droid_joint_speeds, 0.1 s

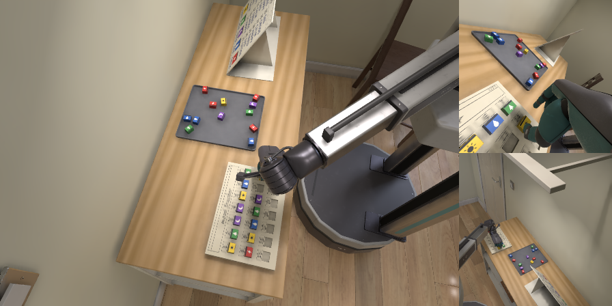R joints -49 78 172 -31 -100 124, 509 374 66, -1 -2 -100, 26 -97 2, 18, tips 15 22 122, 15 73 123, 6 36 87, -8 31 78, -18 32 70. Torso joints 705. Base. Camera 496 779 855, 14 -47 -87, -95 -31 1

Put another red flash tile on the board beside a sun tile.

[0.08, 0.00, -0.074, -0.22, 0.41, -0.65, 0.84, 0.000, 0.000, 0.000, 0.000, 0.000, 0.000, 0.000, 0.000, 0.000, 0.000, 0.000, 0.000, 0.000, 0.000, 0.000, 0.000, 0.000, 0.000, 0.00]
